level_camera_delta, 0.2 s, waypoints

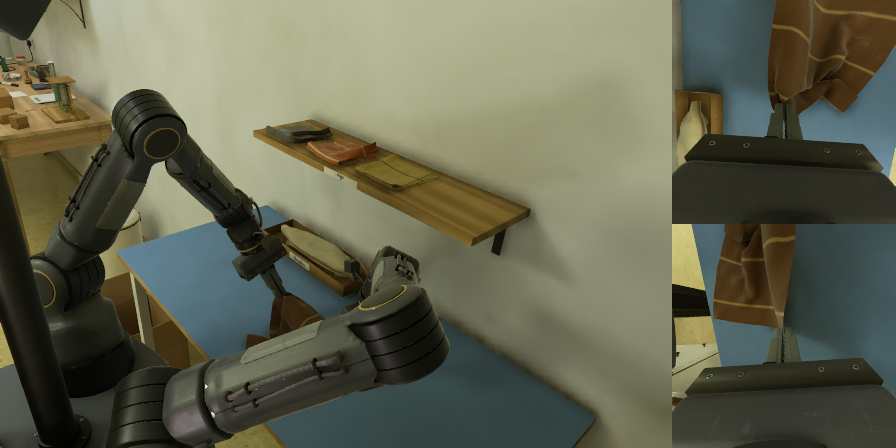R 64 690 756, -30 94 15, 75 13 65, 2. L -93 691 928, 46 88 -10, -72 30 -63, 3. Base. Camera 784, 3 48 88, 100 -6 0

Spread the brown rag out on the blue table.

R518520516499500502499 L518520516505500494497 B500500500
